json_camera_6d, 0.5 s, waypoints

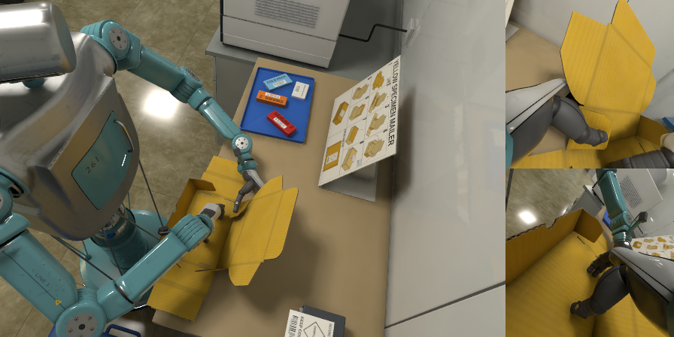R -122 176 1039, 3 56 83, 34 -78 52, 67, tips 15 4 124, 21 86 125, 4 86 125. L -15 138 1051, -40 88 -27, -91 -41 1, 59, tips 16 -9 125, 21 -83 125, 4 -83 125. Base. Camera 1843, 7 -54 -84
{"right": {"position": [-0.122, 0.176, 1.039], "rotation": [-0.939, -0.268, 0.215, 0.342, -0.785, 0.517], "gripper": 0.067, "thumb": [0.015, 0.004, 0.124], "index": [0.021, 0.086, 0.125], "middle": [0.004, 0.086, 0.125]}, "left": {"position": [-0.015, 0.138, 1.051], "rotation": [0.099, -0.252, -0.963, -0.911, -0.411, 0.014], "gripper": 0.059, "thumb": [0.016, -0.009, 0.125], "index": [0.021, -0.083, 0.125], "middle": [0.004, -0.083, 0.125]}, "base": [0.000, 0.000, 0.000]}

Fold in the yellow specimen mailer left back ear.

{"right": {"position": [-0.125, 0.188, 1.052], "rotation": [-0.940, -0.272, 0.208, 0.341, -0.786, 0.515], "gripper": 0.052, "thumb": [0.015, 0.008, 0.125], "index": [0.021, 0.085, 0.126], "middle": [0.004, 0.086, 0.126]}, "left": {"position": [-0.046, 0.100, 1.064], "rotation": [0.105, -0.250, -0.963, -0.910, -0.414, 0.008], "gripper": 0.057, "thumb": [0.015, -0.011, 0.124], "index": [0.021, -0.083, 0.125], "middle": [0.004, -0.083, 0.125]}, "base": [0.000, 0.001, 0.001]}
